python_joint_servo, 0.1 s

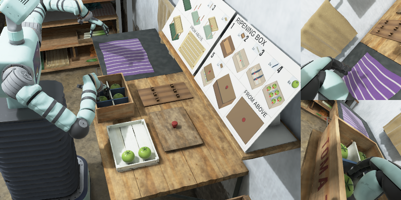R joints 51 32 -60 117 61 -81 50, 384 26 53, 0 0 -100, 54 84 0, 60, tips 12 3 104, 18 75 106, 3 76 105. L joints -3 93 23 133 99 -87 77, 395 364 257, 0 -1 -100, -100 -9 0, 81, tips 12 8 104, 18 -87 105, 3 -87 106. Torso joints 250. Base. Camera 438 -1366 1149, 12 77 -63, 99 -15 0
right.servo_j([0.882, 0.556, -1.049, 2.036, 1.073, -1.414, 0.875])
right.gripper.move(0.060)
right.move_thumb(0.012, 0.003, 0.104)
right.move_index(0.018, 0.075, 0.106)
right.move_middle(0.003, 0.076, 0.105)
left.servo_j([-0.048, 1.617, 0.408, 2.313, 1.729, -1.526, 1.336])
left.gripper.move(0.081)
left.move_thumb(0.012, 0.008, 0.104)
left.move_index(0.018, -0.087, 0.105)
left.move_middle(0.003, -0.087, 0.106)
torso.move(0.250)
base.move(0.000, 0.000, 0.000)

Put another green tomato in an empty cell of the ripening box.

right.servo_j([0.973, 0.578, -1.009, 2.103, 1.203, -1.516, 0.969])
right.gripper.move(0.061)
right.move_thumb(0.012, 0.002, 0.104)
right.move_index(0.018, 0.074, 0.106)
right.move_middle(0.003, 0.077, 0.104)
left.servo_j([-0.049, 1.616, 0.411, 2.314, 1.729, -1.527, 1.336])
left.move_index(0.017, -0.087, 0.105)
left.move_middle(0.003, -0.087, 0.105)
